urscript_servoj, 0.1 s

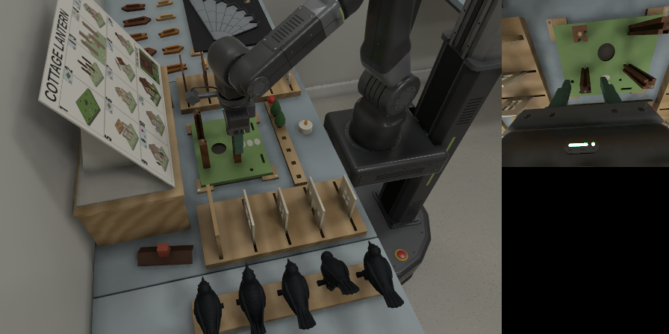R joints -21 24 92 0 64 20, 489 95 94, 0 0 -100, 2 -100 0, 54. Torso joints 326. Base. Camera 569 724 763, -11 -62 -77, -98 20 -2
servoj([-0.3675, 0.4204, 1.5994, -0.0047, 1.1181, 0.3497])
rq_move(129)
set_torso([0.326])
set_base([0.000, 0.000, 0.0000])

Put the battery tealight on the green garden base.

servoj([-0.3677, 0.3809, 1.5728, -0.0048, 1.1850, 0.3845])
set_base([0.000, 0.000, 0.0002])
